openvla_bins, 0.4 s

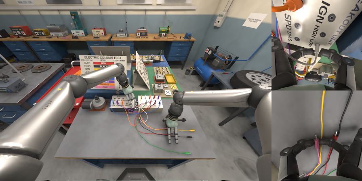R 242 289 687, 1 78 63, 6 62 -78, 12, tips 0 -16 129, 23 103 129, 0 13 131, -23 100 131. L -38 63 809, 28 67 69, -26 -64 73, 15, tips 0 17 129, 23 -98 134, 0 -15 130, -23 -103 129. Base. Head 0 44. Camera 688, 0 -72 -70

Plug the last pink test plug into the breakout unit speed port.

128 128 128 128 128 128 0 128 130 127 128 128 128 128 122 125 128 127 129 129 126 126 128 129 129 46 128 127 127 128 130 129 128 130 129 128 128 128 128 128 128 128 128
